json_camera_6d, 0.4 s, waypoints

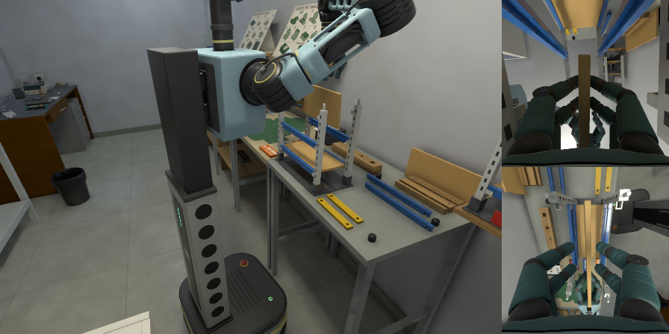R 266 -316 905, 9 86 49, -93 25 -27, 28, tips 19 -22 131, 19 22 131, -19 22 131, -19 -22 131. L 216 -273 1092, 38 70 -61, 93 -28 26, 3, tips 18 9 130, 19 -10 131, -19 -9 130, -19 9 130. Base. Camera 1350, -3 -88 -47
{"right": {"position": [0.266, -0.316, 0.905], "rotation": [0.354, 0.436, -0.828, -0.931, 0.251, -0.265], "gripper": 0.028, "thumb": [0.019, -0.022, 0.131], "index": [0.019, 0.022, 0.131], "middle": [-0.019, 0.022, 0.131], "ring": [-0.019, -0.022, 0.131]}, "left": {"position": [0.216, -0.273, 1.092], "rotation": [-0.011, 0.659, 0.752, 0.925, -0.278, 0.257], "gripper": 0.003, "thumb": [0.018, 0.009, 0.130], "index": [0.019, -0.010, 0.131], "middle": [-0.019, -0.009, 0.130], "ring": [-0.019, 0.009, 0.130]}, "base": [0.000, 0.000, 0.000]}

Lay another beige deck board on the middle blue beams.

{"right": {"position": [0.285, -0.293, 0.858], "rotation": [0.353, 0.432, -0.830, -0.931, 0.249, -0.266], "gripper": 0.028, "thumb": [0.019, -0.023, 0.131], "index": [0.019, 0.023, 0.131], "middle": [-0.019, 0.022, 0.131], "ring": [-0.019, -0.022, 0.131]}, "left": {"position": [0.224, -0.250, 1.106], "rotation": [0.313, 0.502, 0.806, 0.793, -0.605, 0.069], "gripper": 0.000, "thumb": [0.018, -0.021, 0.108], "index": [0.019, 0.034, 0.091], "middle": [-0.019, 0.033, 0.092], "ring": [-0.019, -0.033, 0.092]}, "base": [0.000, 0.000, 0.000]}
